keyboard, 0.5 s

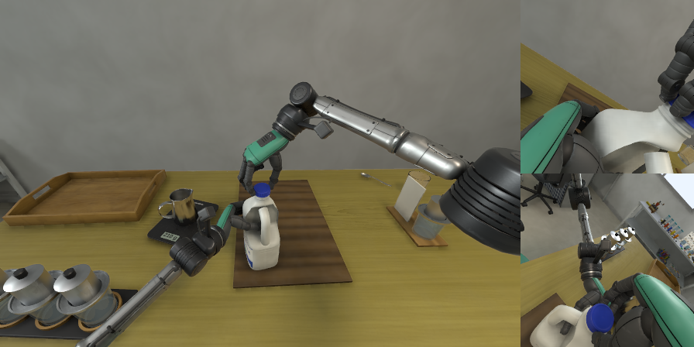R 3 290 404, -1 100 3, -94 0 -34, 32, tips 16 23 124, 24 72 126, 6 68 125, -10 43 56, -22 42 51. L -3 409 430, 91 26 32, 32 1 -95, 62, tips 15 -4 124, 21 -80 126, 4 -81 126, -12 -83 121, -28 -84 109. Base. Head 0 24. Camera 703, 0 53 85, 100 0 0

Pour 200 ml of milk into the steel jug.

R> d15 r23 s24 i1 x15 thumb -2 -9 5 index 0 3 1 middle 0 6 3 L> a1 r2 w1 x15
